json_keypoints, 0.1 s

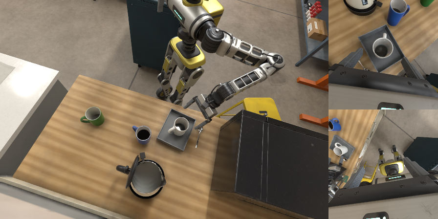R 277 34 487, 0 0 -100, 0 -100 0, 110. L 267 466 161, 57 -4 -82, -7 -100 0, 110. Camera 598 642 912, -27 -33 -90, -88 47 9
{"right": {"points": [276.8, 33.4, 607.4, 276.8, 98.7, 487.5, 276.8, -31.3, 487.2]}, "left": {"points": [198.3, 470.7, 259.1, 262.8, 401.7, 160.7, 271.8, 530.9, 161.2]}}

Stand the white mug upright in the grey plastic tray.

{"right": {"points": [276.9, 33.6, 607.3, 276.9, 98.9, 487.5, 277.0, -31.1, 487.2]}, "left": {"points": [193.9, 470.7, 287.8, 258.2, 401.3, 189.4, 267.3, 531.0, 189.7]}}
